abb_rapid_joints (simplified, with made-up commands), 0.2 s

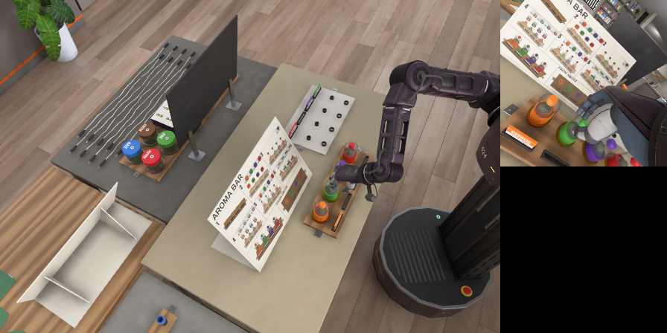R joints 113 5 -128 95 72 -75 129, 552 -8 139, 10 -2 -99, 82 -57 10, 18, tips 12 24 105, 20 54 105, 5 55 105, -8 34 55, -18 33 49. Torso joints 669. Base. Camera 797 572 1201, 3 -55 -83, -99 7 -8
MoveAbsJ [113.2,4.7,-128.0,94.9,72.4,-74.8,128.8], v10, fine, tool0;
g_MoveTo 18.0;
Set_thumb [12.3,24.0,104.6];
Set_index [19.8,54.5,105.2];
Set_middle [5.1,54.8,105.4];
Set_ring [-8.4,33.8,55.0];
Set_little [-18.0,33.3,48.9];
Set_torso [668.7];
Set_base [0.0,0.0,0.0];

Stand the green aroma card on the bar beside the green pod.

MoveAbsJ [114.6,12.8,-131.7,100.2,67.9,-71.9,127.9], v300, fine, tool0;
g_MoveTo 18.2;
Set_thumb [12.4,23.8,104.6];
Set_index [19.8,54.7,105.7];
Set_middle [5.1,54.9,105.4];
Set_ring [-8.4,33.9,55.3];
Set_little [-18.1,33.3,49.4];
Set_base [-0.1,0.0,0.0];
